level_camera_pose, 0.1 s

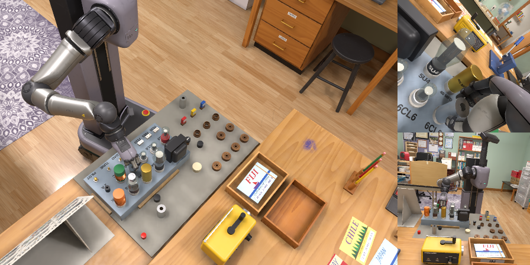R -125 972 527, 3 100 1, 63 -1 -78, 27, tips 14 20 104, 20 59 105, 6 59 105, -8 36 46. Base. Camera 1089, 9 82 56, 99 -11 0
R469743382503600501563499422027t500500500i500500500m500500500r500500500 B500500500

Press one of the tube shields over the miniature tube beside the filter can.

R469740382501600500563500422034t500497500i500504500m500504500r500499502
